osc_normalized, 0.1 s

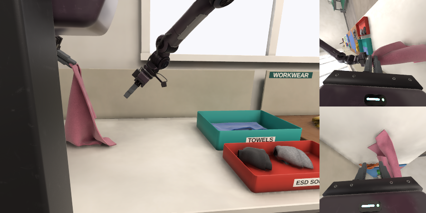R 531 -140 1032, 6 68 -73, -100 9 0, 36. L 428 59 1168, -10 -83 -55, 24 52 -82, 4. Base. Camera -374 -174 1210, 96 -12 -25, -12 -99 2

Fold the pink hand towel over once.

[-0.010, -0.017, 0.000, -0.066, 0.020, -0.020, 0.34, -0.078, 0.022, -0.065, 0.028, 0.009, -0.011, 1.00, 0.000, 0.000, 0.000]
